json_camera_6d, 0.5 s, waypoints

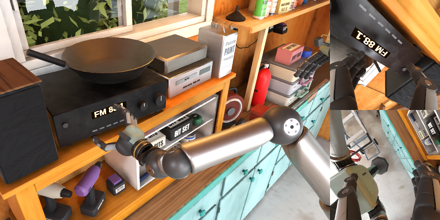R 487 -85 863, -28 86 43, -29 -50 81, 126, tips 0 -75 145, 23 74 147, 0 74 147, -23 74 147. L -176 46 861, -70 -41 59, -61 78 -17, 99, tips 0 61 145, 23 -54 147, 0 -56 147, -23 -54 147. Camera 614, 3 -83 -55
{"right": {"position": [0.487, -0.085, 0.863], "rotation": [-0.914, -0.102, -0.393, -0.294, -0.502, 0.814], "gripper": 0.126, "thumb": [0.000, -0.075, 0.145], "index": [0.023, 0.074, 0.147], "middle": [0.000, 0.074, 0.147], "ring": [-0.023, 0.074, 0.147]}, "left": {"position": [-0.176, 0.046, 0.861], "rotation": [0.385, 0.473, 0.793, -0.606, 0.777, -0.170], "gripper": 0.099, "thumb": [0.000, 0.061, 0.145], "index": [0.023, -0.054, 0.147], "middle": [0.000, -0.056, 0.147], "ring": [-0.023, -0.054, 0.147]}}

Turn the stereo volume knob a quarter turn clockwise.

{"right": {"position": [0.485, -0.085, 0.861], "rotation": [-0.914, -0.102, -0.393, -0.294, -0.502, 0.813], "gripper": 0.126, "thumb": [0.000, -0.075, 0.145], "index": [0.023, 0.074, 0.147], "middle": [0.000, 0.074, 0.147], "ring": [-0.023, 0.074, 0.147]}, "left": {"position": [-0.087, 0.018, 0.926], "rotation": [0.471, 0.417, 0.777, -0.598, 0.799, -0.066], "gripper": 0.072, "thumb": [0.000, 0.046, 0.144], "index": [0.023, -0.041, 0.147], "middle": [0.000, -0.042, 0.147], "ring": [-0.023, -0.041, 0.147]}}
